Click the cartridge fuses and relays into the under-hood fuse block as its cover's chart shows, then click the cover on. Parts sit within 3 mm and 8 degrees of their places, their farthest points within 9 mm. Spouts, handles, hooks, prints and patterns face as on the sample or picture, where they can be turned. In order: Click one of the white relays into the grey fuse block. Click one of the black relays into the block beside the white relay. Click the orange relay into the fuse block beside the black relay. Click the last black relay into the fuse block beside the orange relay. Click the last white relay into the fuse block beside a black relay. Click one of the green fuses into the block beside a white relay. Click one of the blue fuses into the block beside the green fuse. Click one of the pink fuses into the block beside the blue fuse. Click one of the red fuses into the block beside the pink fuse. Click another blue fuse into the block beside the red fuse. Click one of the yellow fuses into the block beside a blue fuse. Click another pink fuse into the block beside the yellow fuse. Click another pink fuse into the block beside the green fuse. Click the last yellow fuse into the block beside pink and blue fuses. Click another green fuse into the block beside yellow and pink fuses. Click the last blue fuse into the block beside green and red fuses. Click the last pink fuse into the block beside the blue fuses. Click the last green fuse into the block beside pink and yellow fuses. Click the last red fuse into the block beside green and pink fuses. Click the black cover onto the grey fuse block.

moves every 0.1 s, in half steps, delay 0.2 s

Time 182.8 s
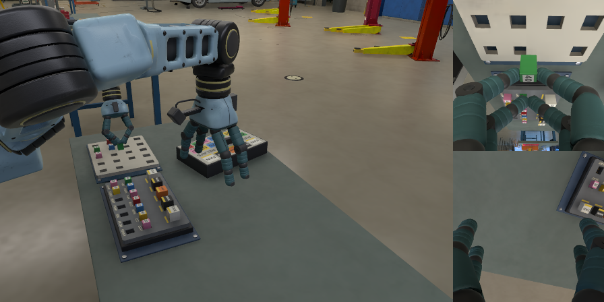C527 R495582396500600500432500573112t519434631i519566631m481566631r481434631e455523331 L417628507519590460590500543014t519515630i519485630m481493628r481506628e336551535

L528500362
L526498363
L526498363e600484481
L526500366
L525502375
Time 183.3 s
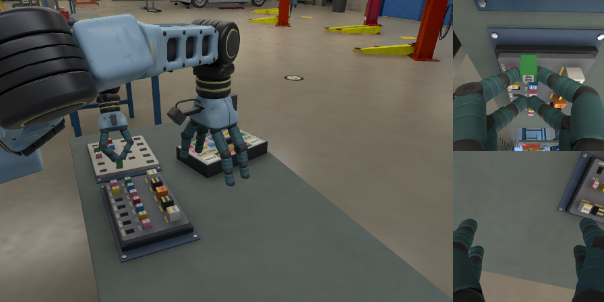C527 R495582396500600500432500573112t519434631i519566631m481566631r481434631e455523331 L423628480519590460590500543014t519515630i519485630m481493628r481506628e352549534

L521508386
L518516404
L513526423
L508534450
L504536473
